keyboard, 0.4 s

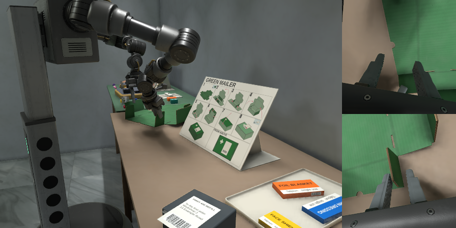R -74 350 1285, 23 86 46, 73 16 -66, 26. L -181 296 1394, 8 99 -15, 89 0 46, 50. Base. Camera 1200, -1 26 97, 100 2 0

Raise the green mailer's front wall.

R> d4 f15 w8 j1 x4
